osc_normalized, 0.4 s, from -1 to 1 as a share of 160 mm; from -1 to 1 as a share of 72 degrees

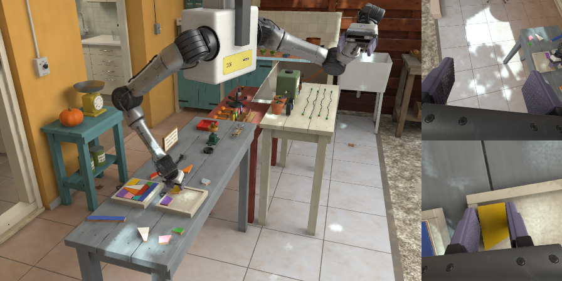R -85 -218 910, -15 51 -85, 96 28 0, 37. L 517 105 1542, 1 -82 -57, -100 0 -1, 94. Base. Camera 946 -1262 1801, -57 71 -42, 78 62 -1

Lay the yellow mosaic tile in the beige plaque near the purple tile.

[-0.015, 0.008, -0.010, 0.000, 0.000, 0.000, -0.11, 0.000, 0.000, 0.000, 0.000, 0.000, 0.000, -1.00, 0.000, 0.000, 0.000]
